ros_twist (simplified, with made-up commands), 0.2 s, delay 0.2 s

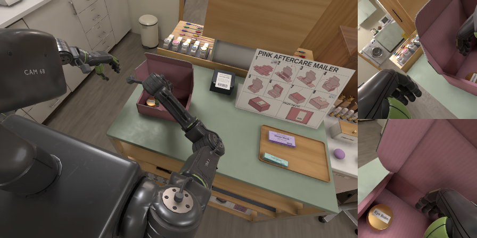R 518 22 936, 1 1 -100, 99 10 1, 77, tips 15 1 124, 21 93 126, 3 93 126, -12 93 122, -27 93 108. L 479 237 1034, 17 -7 -98, -92 36 -18, 42, tips 15 -19 124, 21 -76 125, 4 -75 125, -13 -75 122, -27 -78 110. Base. Camera 23 -218 1580, 53 15 -83, 35 -94 5

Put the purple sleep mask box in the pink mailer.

right_twist: {linear: {x: -0.075, y: -0.235, z: 0.059}, angular: {x: 0.00, y: 0.00, z: 0.00}}
right_gripper: {position: 0.077}
right_thumb: {thumb_x: 0.000, thumb_y: 0.000, thumb_z: 0.000}
right_index: {index_x: 0.000, index_y: 0.000, index_z: 0.000}
right_middle: {middle_x: 0.000, middle_y: 0.000, middle_z: 0.000}
right_ring: {ring_x: 0.000, ring_y: 0.000, ring_z: 0.000}
right_little: {little_x: 0.000, little_y: 0.000, little_z: 0.000}
left_twist: {linear: {x: 0.000, y: 0.000, z: 0.000}, angular: {x: 0.00, y: 0.00, z: 0.00}}
left_gripper: {position: 0.042}
left_thumb: {thumb_x: 0.000, thumb_y: 0.000, thumb_z: 0.000}
left_index: {index_x: 0.000, index_y: 0.000, index_z: 0.000}
left_middle: {middle_x: 0.000, middle_y: 0.000, middle_z: 0.000}
left_ring: {ring_x: 0.000, ring_y: 0.000, ring_z: 0.000}
left_little: {little_x: 0.000, little_y: 0.000, little_z: 0.000}
cmd_vel: {linear: {x: 0.000, y: 0.000}, angular: {z: 0.00}}
